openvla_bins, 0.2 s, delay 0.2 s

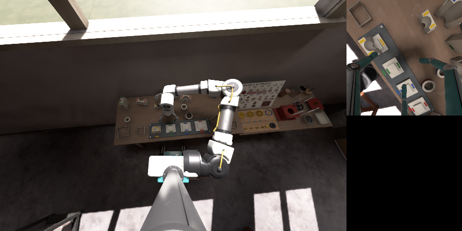R -36 16 977, 0 35 94, 82 -53 20, 123, tips 0 -92 199, 48 28 199, -48 28 200. Base. Camera 1060, 0 -36 -93

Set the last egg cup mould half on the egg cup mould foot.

107 105 142 127 109 75 180 128 128 128 128 128 128 128 128 128 128 128 128
